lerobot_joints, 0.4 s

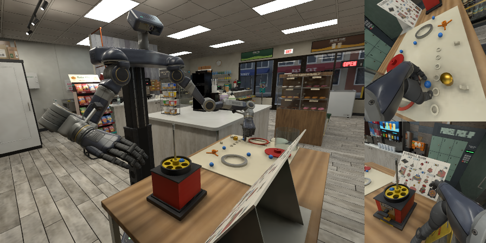R joints 90 39 -56 86 84 -77 -28, 455 -396 1092, 17 50 -85, 96 11 26, 96, tips 15 -33 110, 21 126 110, 4 127 112, -12 127 108, -30 122 87. L joints 49 51 -5 30 38 -96 -106, 457 477 926, -9 -5 -100, -50 87 0, 20, tips 15 -22 124, 15 -71 126, 6 -43 74, -9 -40 66, -22 -39 59. Torso joints 748. Base. Camera 895 -628 1314, -66 72 -22, 74 67 -4
{"right_j1.pos": 90.5, "right_j2.pos": 39.2, "right_j3.pos": -56.4, "right_j4.pos": 85.9, "right_j5.pos": 84.4, "right_j6.pos": -77.3, "right_j7.pos": -28.1, "right_grip.pos": 100, "right_thumb_x.pos": 15.1, "right_thumb_y.pos": -32.7, "right_thumb_z.pos": 109.8, "right_index_x.pos": 20.9, "right_index_y.pos": 125.9, "right_index_z.pos": 110.3, "right_middle_x.pos": 3.7, "right_middle_y.pos": 126.6, "right_middle_z.pos": 111.6, "right_ring_x.pos": -12.3, "right_ring_y.pos": 126.9, "right_ring_z.pos": 108.3, "right_little_x.pos": -29.8, "right_little_y.pos": 121.7, "right_little_z.pos": 87.3, "left_j1.pos": 49.0, "left_j2.pos": 50.7, "left_j3.pos": -4.7, "left_j4.pos": 29.7, "left_j5.pos": 37.5, "left_j6.pos": -96.2, "left_j7.pos": -105.7, "left_grip.pos": 21, "left_thumb_x.pos": 15.3, "left_thumb_y.pos": -22.2, "left_thumb_z.pos": 124.5, "left_index_x.pos": 15.3, "left_index_y.pos": -71.4, "left_index_z.pos": 125.8, "left_middle_x.pos": 6.5, "left_middle_y.pos": -43.1, "left_middle_z.pos": 73.7, "left_ring_x.pos": -9.5, "left_ring_y.pos": -40.4, "left_ring_z.pos": 66.1, "left_little_x.pos": -21.6, "left_little_y.pos": -39.1, "left_little_z.pos": 59.3, "t1.pos": 747.7, "forward.pos": 0.0, "left.pos": 0.0, "turn_left.pos": 0.0}

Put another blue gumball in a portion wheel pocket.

{"right_j1.pos": 90.4, "right_j2.pos": 39.2, "right_j3.pos": -56.4, "right_j4.pos": 85.9, "right_j5.pos": 84.4, "right_j6.pos": -77.3, "right_j7.pos": -28.1, "right_grip.pos": 100, "right_thumb_x.pos": 14.5, "right_thumb_y.pos": -33.2, "right_thumb_z.pos": 109.2, "right_index_x.pos": 21.0, "right_index_y.pos": 125.9, "right_index_z.pos": 110.4, "right_middle_x.pos": 3.8, "right_middle_y.pos": 126.6, "right_middle_z.pos": 111.5, "right_ring_x.pos": -12.2, "right_ring_y.pos": 126.7, "right_ring_z.pos": 108.5, "right_little_x.pos": -29.9, "right_little_y.pos": 122.4, "right_little_z.pos": 86.8, "left_j1.pos": 49.1, "left_j2.pos": 50.6, "left_j3.pos": -4.7, "left_j4.pos": 29.6, "left_j5.pos": 37.6, "left_j6.pos": -96.2, "left_j7.pos": -105.9, "left_grip.pos": 0, "left_thumb_x.pos": 15.4, "left_thumb_y.pos": -27.3, "left_thumb_z.pos": 124.5, "left_index_x.pos": 15.3, "left_index_y.pos": -63.2, "left_index_z.pos": 125.8, "left_middle_x.pos": 6.4, "left_middle_y.pos": -43.3, "left_middle_z.pos": 73.0, "left_ring_x.pos": -9.5, "left_ring_y.pos": -40.4, "left_ring_z.pos": 66.1, "left_little_x.pos": -21.5, "left_little_y.pos": -39.1, "left_little_z.pos": 59.2, "t1.pos": 747.5, "forward.pos": 0.0, "left.pos": 0.1, "turn_left.pos": 0.0}
